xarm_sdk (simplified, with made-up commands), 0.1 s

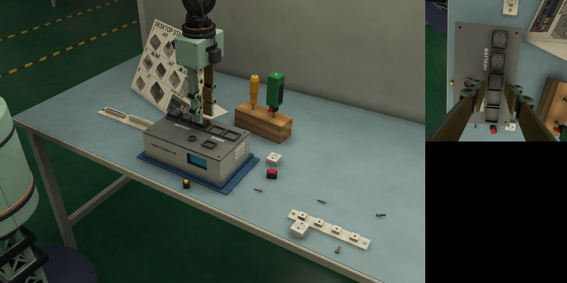R 483 -481 159, 0 0 -100, 100 -4 0, 42. Base. Camera -357 -1098 759, 68 47 -56, 56 -83 -2
arm.set_servo_cartesian([483.2, -481.0, 159.3, 179.9, 0.2, 87.9])
arm.set_gripper_position(202)
base.move(0.0, 0.0, 0.0)

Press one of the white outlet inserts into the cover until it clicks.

arm.set_servo_cartesian([490.7, -500.7, 176.4, 179.9, 0.2, 79.5])
arm.set_gripper_position(240)
base.move(-0.1, 0.0, 0.0)
